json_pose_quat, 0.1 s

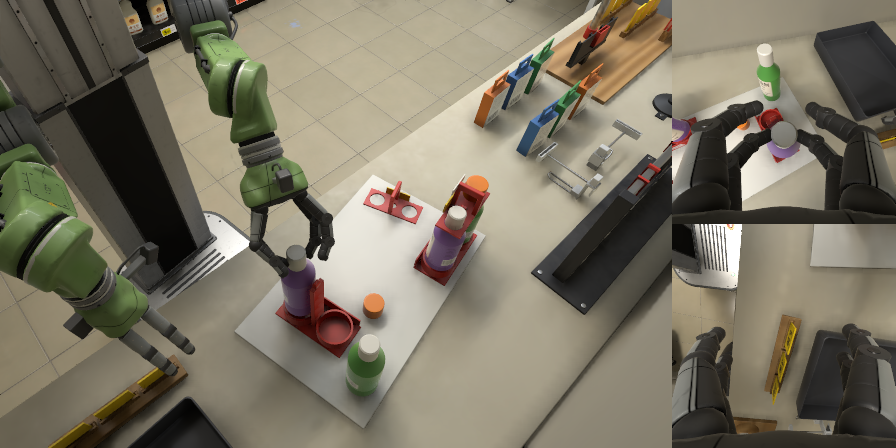R 452 -256 137, 5 7 -100, 99 13 6, 126, tips 18 -74 147, 18 74 147, -18 74 147, -18 -74 147. L 570 -38 210, 66 -27 -70, -38 -92 0, 46, tips 18 31 146, 18 -31 146, -18 -19 145, -18 21 146. Base. Camera 831 -274 806, -36 44 -82, 76 65 2
{"right": {"position": [0.452, -0.256, 0.137], "rotation": [0.004, -0.657, -0.753, -0.042], "gripper": 0.126, "thumb": [0.018, -0.074, 0.147], "index": [0.018, 0.074, 0.147], "middle": [-0.018, 0.074, 0.147], "ring": [-0.018, -0.074, 0.147]}, "left": {"position": [0.570, -0.038, 0.210], "rotation": [0.075, 0.904, -0.181, 0.380], "gripper": 0.046, "thumb": [0.018, 0.031, 0.146], "index": [0.018, -0.031, 0.146], "middle": [-0.018, -0.019, 0.145], "ring": [-0.018, 0.021, 0.146]}, "base": [0.000, 0.000, 0.000]}

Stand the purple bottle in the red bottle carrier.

{"left": {"position": [0.571, -0.037, 0.204], "rotation": [0.073, 0.905, -0.177, 0.380], "gripper": 0.047, "thumb": [0.018, 0.031, 0.147], "middle": [-0.018, 0.002, 0.136], "ring": [-0.018, -0.002, 0.136]}}
